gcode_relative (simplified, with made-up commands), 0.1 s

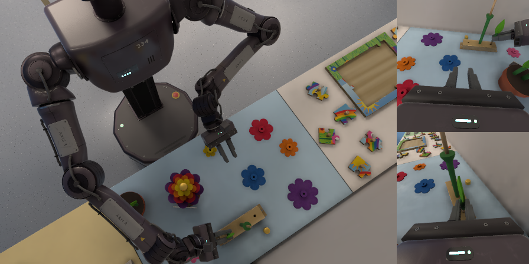R 707 -18 71, 27 81 -52, 95 -31 0, 9. L 487 127 121, 82 0 -57, 0 -100 0, 23. Base. Camera 594 -74 1127, -23 15 -96, 53 85 0

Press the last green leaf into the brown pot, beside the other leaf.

T1 G91 G1 X-4.3 Y-7.1 Z7.1 A0.2 B-0.2 C-0.8 S0.0
